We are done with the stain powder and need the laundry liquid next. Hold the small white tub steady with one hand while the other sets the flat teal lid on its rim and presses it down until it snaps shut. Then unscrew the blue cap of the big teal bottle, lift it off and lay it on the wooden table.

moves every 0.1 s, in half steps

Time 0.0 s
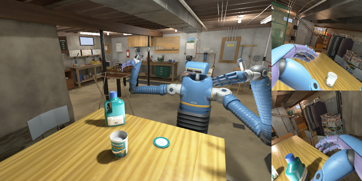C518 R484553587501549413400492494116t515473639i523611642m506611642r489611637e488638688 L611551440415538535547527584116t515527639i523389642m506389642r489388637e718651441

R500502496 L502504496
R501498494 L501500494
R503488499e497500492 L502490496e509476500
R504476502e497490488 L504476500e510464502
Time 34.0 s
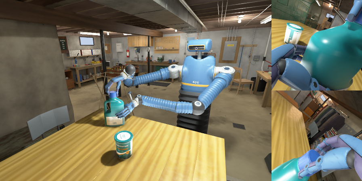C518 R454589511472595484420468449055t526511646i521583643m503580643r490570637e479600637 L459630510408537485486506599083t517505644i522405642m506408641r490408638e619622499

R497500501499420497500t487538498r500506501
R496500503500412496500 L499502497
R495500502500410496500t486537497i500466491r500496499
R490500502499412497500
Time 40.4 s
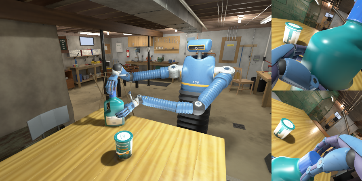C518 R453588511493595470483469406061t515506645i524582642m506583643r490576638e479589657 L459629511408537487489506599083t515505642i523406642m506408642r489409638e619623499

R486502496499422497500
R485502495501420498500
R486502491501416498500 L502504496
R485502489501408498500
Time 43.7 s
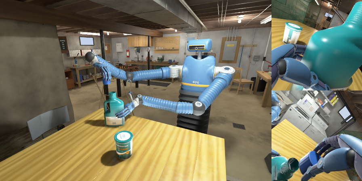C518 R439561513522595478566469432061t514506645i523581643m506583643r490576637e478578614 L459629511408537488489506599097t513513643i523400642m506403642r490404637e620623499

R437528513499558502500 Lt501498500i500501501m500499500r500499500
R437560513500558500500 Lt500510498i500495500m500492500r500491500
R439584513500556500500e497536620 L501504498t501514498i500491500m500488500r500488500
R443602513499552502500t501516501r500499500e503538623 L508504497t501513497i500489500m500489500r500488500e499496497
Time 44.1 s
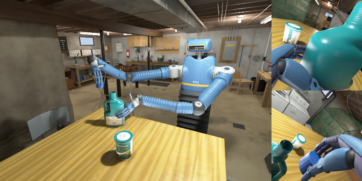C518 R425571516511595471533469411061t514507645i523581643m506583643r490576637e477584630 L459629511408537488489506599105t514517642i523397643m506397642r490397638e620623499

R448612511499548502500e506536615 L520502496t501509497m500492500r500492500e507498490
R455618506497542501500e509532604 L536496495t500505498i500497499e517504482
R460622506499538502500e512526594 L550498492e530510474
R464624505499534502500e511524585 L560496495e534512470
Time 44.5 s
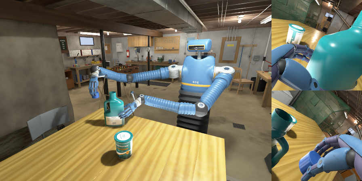C518 R415595519501595469504469405061t514506644i523582643m506583643r490576637e478591645 L466629511408537487489506599116t515527639i523390642m506389642r490389638e625624494

R466624506500532500500e513520577 L564494495e537512469
R469626505500530500500e512518565 L566490495e537512469
R467624505500528500500e511514558 L566484495e536500466
R470622504499526502500 L571474495e534466450
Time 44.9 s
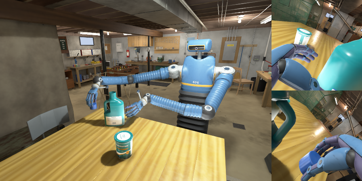C518 R408620521495595469483469406061t514506644i523582643m506583643r490576637e480596653 L479626510408537487489506599116t515527639i523389642m506389642r490389638e634626485

R474616503499524502500 L575466495e534456445
R479600501499520502500 L569466494e530470459
R484584501502516501500 L555474495
R487556500502512501500t502516502m501492498 L537480497
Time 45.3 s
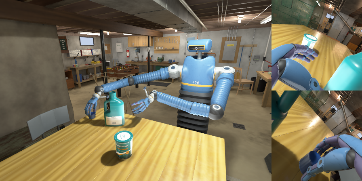C518 R403641522490595470470469410061t515506644i523582643m506583643r490576637e481601656 L493619510408537487489505599116t515527639i523389642m506389642r490389638e642621475

R491536500500508500500 L523490498e505514504
R496520498 L510498498e498516510
hold
hold
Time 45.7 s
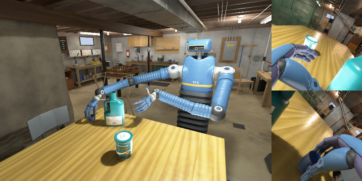C518 R401645522489595471466469411060t516507645i523582643m506583643r490576637e482602656 L496617510408537488489505599116t515527639i523389642m506389642r490389638e644623475

hold
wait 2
R499506497
R499512497
R500516496
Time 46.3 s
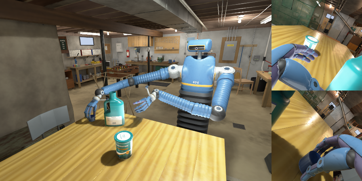C518 R401646522489595471466469411060t516507645i523582643m506583643r490576637e482602655 L496617510408537487489505599116t515527639i523389642m506389642r490389638e644623475

R500516496
R502514496 L502502496
R501514498t499515501i498486497
R501512498
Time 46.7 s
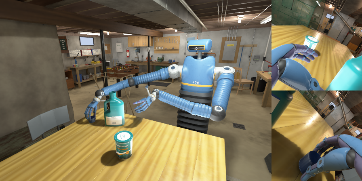C518 R401649522489595471466469411061t515507645i523582643m506583643r490576637e482603655 L496617510408537487489505599116t515527639i523389642m506389642r490389638e644623475

R499512497
R500512496
R500512496
R501512498
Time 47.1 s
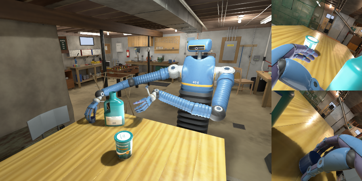C518 R401650522489595471466468411061t514507644i523582642m506583643r490576637e482604655 L496617510408537487489505599116t515527639i523389642m506389642r490389638e644623475

R502502496
hold
R500502496
hold
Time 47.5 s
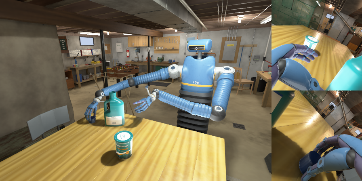C518 R402650522489595471466469411061t514507644i523582642m506583643r490576637e482604655 L496617510408537487489505599116t515527639i523389642m506389642r490389638e644623475

Rt502516502
L502502496
R499502497
R499502497
Rt500508501i499492499m500495499r500500501
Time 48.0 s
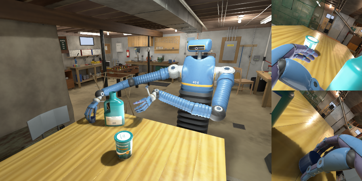C518 R401650522489595471466469411060t516508645i523582642m506583643r490576637e482604655 L496617510408537487489505599116t515527639i523389642m506389642r490389638e645623475

Rt500501500i500499500m500499500r500501500
Rt500499500i500501500m500501500
hold
Rt500499500i500501500m500501500r500501500
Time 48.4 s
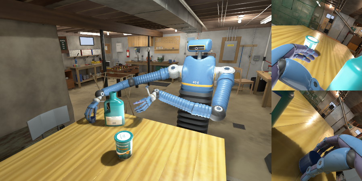C518 R401650522489595471466469411064t515506645i523584643m506585643r490577638e482604655 L496617510408537487489505599116t515527639i523389642m506389642r490389638e645623475

Rm500501500r500502500
Rt500496499i500504500m500505500r500506500
Rt500488497i499507499m500507499r500510500
Rt500486496m500504499r500510500
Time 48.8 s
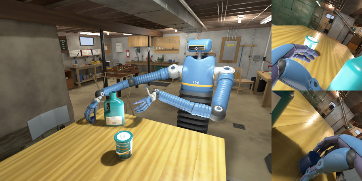C518 R401650522489595471466469411077t515499643i523590642m506591642r490585638e482604655 L496617510408537487489505599116t515527639i523389642m506389642r490389638e645623475

Rt500487496i500501500m500500499
R502500496t500490496i501500500m500501500r500505500
R502492496t499489499i500503500m500504500r500506500
R499478497t499489500m500503500
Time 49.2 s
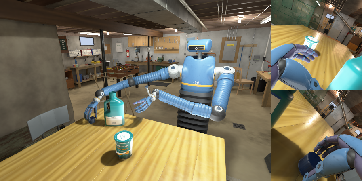C518 R402648522489595471466469411093t515485640i523593642m506594642r489593638e482604655 L496617510408537487489505599116t515527639i523389642m506389642r490389638e645623475

R499460497t500498503
R503446499t500504502i500502500m500502500r500503500
R509436504t500500499i500505500m500505500r500506500
R515428509t500495498i500508500m500509500r500508500
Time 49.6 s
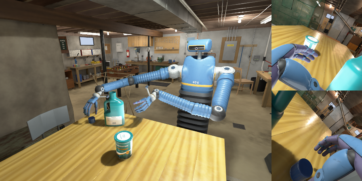C518 R403636523489595471466469411098t515485642i523597642m506598642r489599638e481600657 L496617510408537487489505599116t515527639i523389642m506389642r490389638e645623475

R521422516t500491497i500510500m500510500r500510500
R523424517t501491498i500511500m500511500r500510500
R521434516t500493498i500508500m500508500r500508500
R516450512t500496499
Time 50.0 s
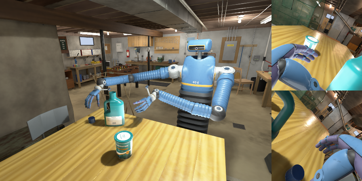C518 R407621527489595471466468411116t515474639i523610642m506610642r489611638e481594663 L496617510408537487489506599116t515527639i523389642m506389642r490389638e645623475

R510468507
R506484501i500501500
hold
hold
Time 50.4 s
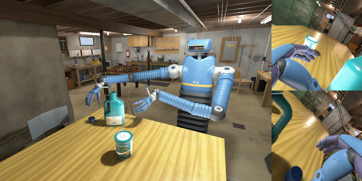C518 R408617528489595471466469411116t515473639i523611642m506611642r489611638e481592665 L496617510408537487489505599116t515527639i523389642m506389642r490389638e645623475

hold
hold
hold
hold
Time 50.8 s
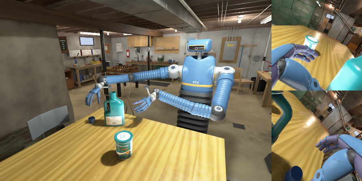C518 R408617528489595471466469411116t515473639i523611642m506611642r489611638e481592665 L496617510408537488489505599116t515527639i523389642m506389642r490389638e645623475

hold
hold
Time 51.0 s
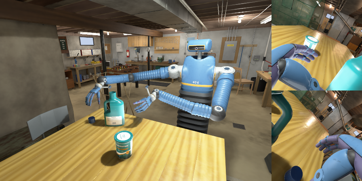C518 R408617528489595471466469411116t515473639i523611642m506611642r489611638e481592665 L496617510408537488489505599116t515527639i523389642m506389642r490389638e645623475

hold
R499502497
done
